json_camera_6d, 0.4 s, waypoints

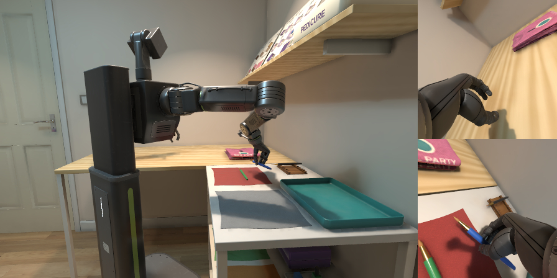R 247 120 995, -13 99 9, 91 9 41, 7, tips 13 29 104, 20 48 105, 5 49 105, -8 34 48, -18 34 43. L -238 6 1402, 18 94 28, -72 32 -61, 32, tips 13 -17 105, 20 -62 105, 5 -62 105, -8 -34 55, -18 -33 50. Base. Camera 328, -2 -99 -15
{"right": {"position": [0.247, 0.120, 0.995], "rotation": [-0.397, -0.135, 0.908, 0.908, 0.086, 0.410], "gripper": 0.007, "thumb": [0.013, 0.029, 0.104], "index": [0.020, 0.048, 0.105], "middle": [0.005, 0.049, 0.105], "ring": [-0.008, 0.034, 0.048], "little": [-0.018, 0.034, 0.043]}, "left": {"position": [-0.238, 0.006, 1.402], "rotation": [0.668, 0.098, -0.737, -0.723, 0.319, -0.613], "gripper": 0.032, "thumb": [0.013, -0.017, 0.105], "index": [0.020, -0.062, 0.105], "middle": [0.005, -0.062, 0.105], "ring": [-0.008, -0.034, 0.055], "little": [-0.018, -0.033, 0.050]}, "base": [0.000, 0.000, 0.000]}

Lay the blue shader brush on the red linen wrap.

{"right": {"position": [0.194, 0.150, 0.986], "rotation": [-0.019, -0.152, 0.988, 0.978, 0.201, 0.050], "gripper": 0.000, "thumb": [0.014, 0.041, 0.100], "index": [0.019, 0.041, 0.103], "middle": [0.005, 0.043, 0.103], "ring": [-0.008, 0.034, 0.048], "little": [-0.018, 0.034, 0.043]}, "left": {"position": [-0.238, 0.006, 1.402], "rotation": [0.668, 0.097, -0.738, -0.723, 0.319, -0.613], "gripper": 0.032, "thumb": [0.013, -0.017, 0.105], "index": [0.020, -0.061, 0.106], "middle": [0.005, -0.061, 0.105], "ring": [-0.008, -0.034, 0.056], "little": [-0.018, -0.033, 0.051]}, "base": [0.000, 0.000, 0.000]}
